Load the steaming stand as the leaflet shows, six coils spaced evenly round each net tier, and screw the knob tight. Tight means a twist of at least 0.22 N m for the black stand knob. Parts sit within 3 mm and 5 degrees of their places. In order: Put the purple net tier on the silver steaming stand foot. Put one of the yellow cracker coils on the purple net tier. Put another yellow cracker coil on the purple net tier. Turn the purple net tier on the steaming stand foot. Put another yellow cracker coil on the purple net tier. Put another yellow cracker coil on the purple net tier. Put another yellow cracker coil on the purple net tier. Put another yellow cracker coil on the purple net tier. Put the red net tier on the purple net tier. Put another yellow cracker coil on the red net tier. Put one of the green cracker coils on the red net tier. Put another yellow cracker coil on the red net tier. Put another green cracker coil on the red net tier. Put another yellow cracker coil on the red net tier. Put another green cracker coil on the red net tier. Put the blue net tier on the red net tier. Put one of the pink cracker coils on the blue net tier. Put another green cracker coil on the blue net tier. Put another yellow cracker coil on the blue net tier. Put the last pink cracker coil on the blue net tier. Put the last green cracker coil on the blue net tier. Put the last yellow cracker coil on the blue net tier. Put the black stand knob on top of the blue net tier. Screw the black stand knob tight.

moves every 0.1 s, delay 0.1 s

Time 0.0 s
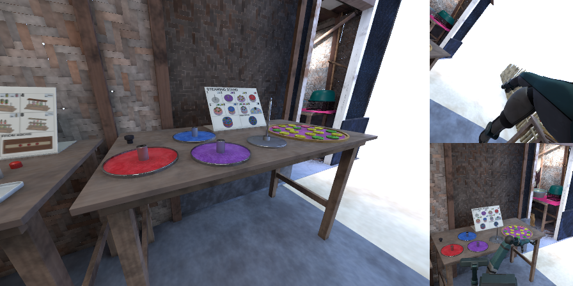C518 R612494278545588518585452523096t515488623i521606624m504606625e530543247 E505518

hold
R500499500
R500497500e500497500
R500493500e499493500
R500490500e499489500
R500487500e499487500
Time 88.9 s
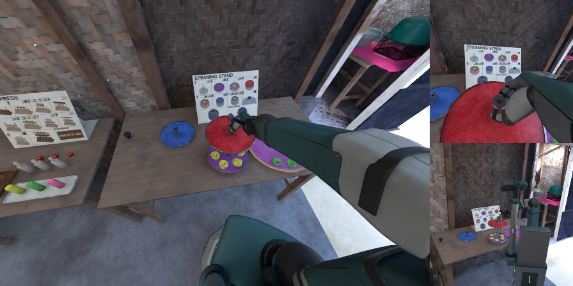C553 R519613359450584522541500591024t515526624i521565625m504566626e552528244 E524553

Rt501515496
Rt501517495i499490497m500494498
R500501500499498498500
R499503500499497497500
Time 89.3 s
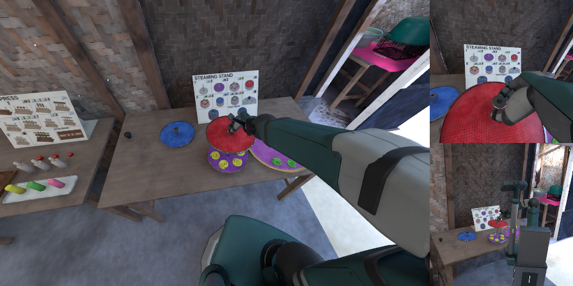C553 R519613359450584522541500591024t515527624i521565625m504566626e552528244 E524553

R499505501
R500506501500499499500
R501507500
R500506499
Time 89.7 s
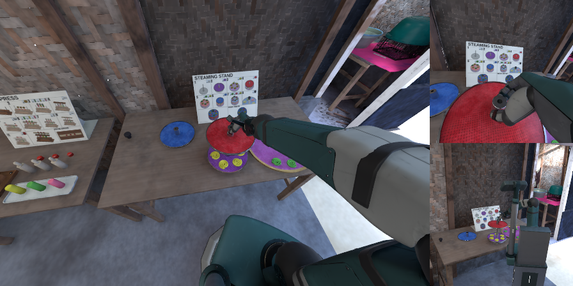C553 R519615359452586520538500592024t515527624i521565625m504566626e551528246 E524553

R500504499
hold
hold
hold
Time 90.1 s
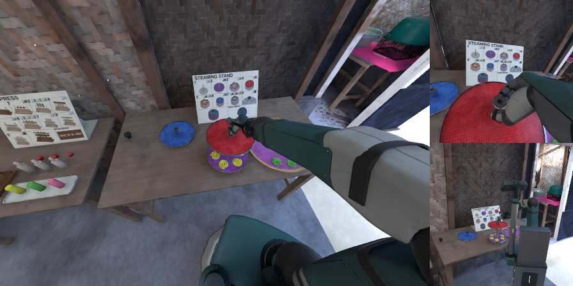C553 R519617359452586520538500592024t515527624i521565625m504566626e551528247 E524553

R500507500
R500517500
R500525500
R500529500
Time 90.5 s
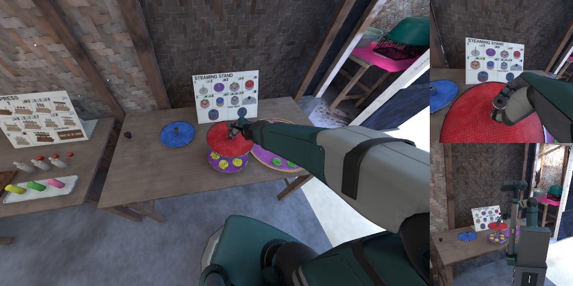C553 R518622359452586520538500592024t515527624i521565625m504566626e550529249 E524553

R501532500
R501533500
R501531500
R500528500t501518495i500489497m501493497
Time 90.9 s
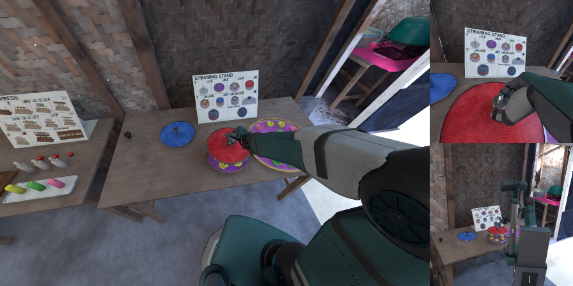C553 R519636359452586520538500592024t515526624i521565625m504566626e549530258 E524553

R500522499
R501515499
R501507500
hold
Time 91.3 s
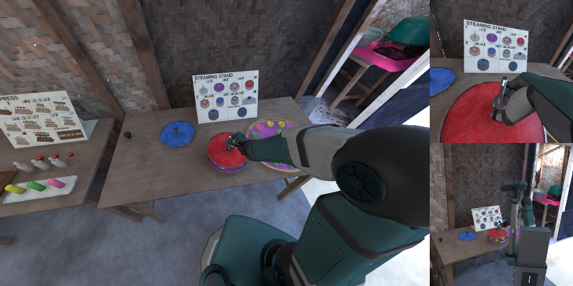C553 R519644359452586520538500592024t514526624i521565625m505566625e547532266 E524553

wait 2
Rt501509498i500495499m500496499
Rt500501500i500499500m500499500
Rt500498500i500502500m500502500
Rt500496500i500504500m500504500
Rt500490500i500512500m500511500
Rt501483500i500518500m500517500
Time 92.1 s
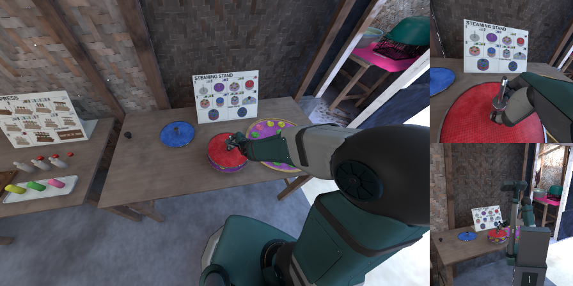C553 R519644359452586520538500592031t514523624i521568625m505569626e547532267 E524553

Rt501487500m500513500
Rt500494500
Rt500499500
hold
R504497498500501500500
